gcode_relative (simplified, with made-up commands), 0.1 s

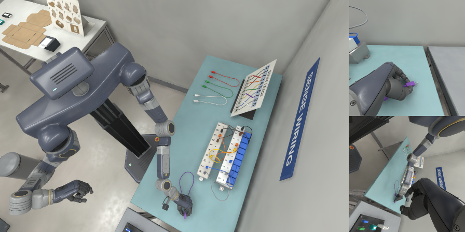R 281 -304 347, 56 10 -82, -18 98 0, 14, tips 15 26 124, 15 68 125, 6 43 74, -10 40 66, -22 39 59. L 629 -62 13, 37 -44 -82, -76 -65 0, 0, tips 17 -37 124, 16 -58 125, 6 -44 70, -10 -40 61, -21 -40 55. Base. Camera 664 17 1222, -39 23 -89, 69 71 -12

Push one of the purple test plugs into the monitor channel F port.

T1 G91 G1 X0.0 Y0.0 Z0.0 A0.0 B0.0 C0.0 S14.1
T2 G91 G1 X0.0 Y0.0 Z0.0 A0.0 B0.0 C0.0 S0.2
T2 M100 (middle) 0.0 -0.1 -1.1
T2 M100 (ring) 0.0 -1.0 -1.0
T2 M100 (little) -0.5 0.2 -1.6
